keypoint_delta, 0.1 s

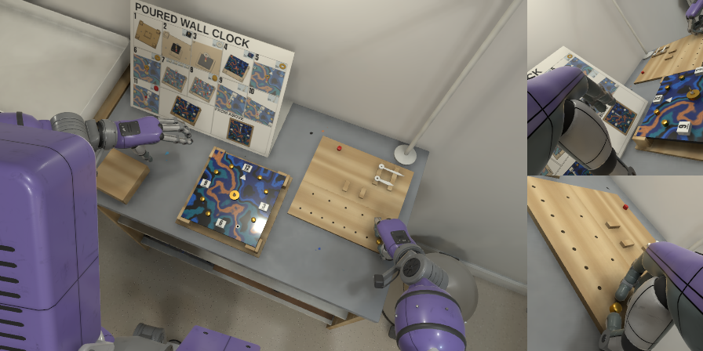R 291 1028 251, -1 100 7, -12 -7 99, 9, tips 17 30 106, 18 63 108, 7 44 74, -10 40 66. L -222 894 441, 36 93 12, -88 37 -29, 96, tips 15 9 124, 21 -102 125, 4 -102 125, -12 -103 122. Base. Camera 1033, 0 92 38, 100 0 0

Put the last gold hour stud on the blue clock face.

R500501500499499505501500496t500503500i500495500m499500500r500501500 L500500500t500500500i500500500m500500500r500500500 B500500500
